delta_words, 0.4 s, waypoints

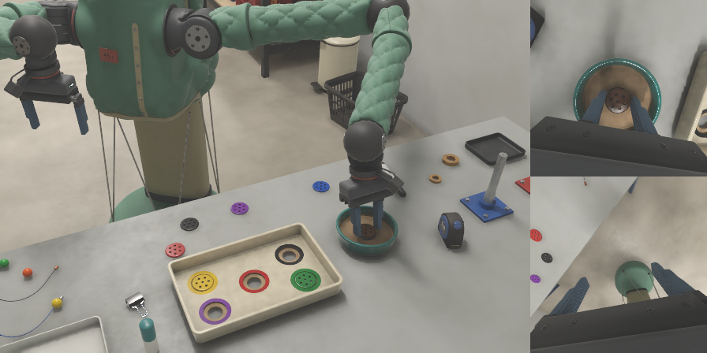R -468 624 1005, 0 100 0, -98 0 20, 110. L 227 816 872, 10 97 -23, -92 0 -40, 44. Camera 852, 0 61 79, 100 1 0

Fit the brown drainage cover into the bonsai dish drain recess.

R right 0 tipaway 0 L down 7 away 1 tipaway 0 close 4
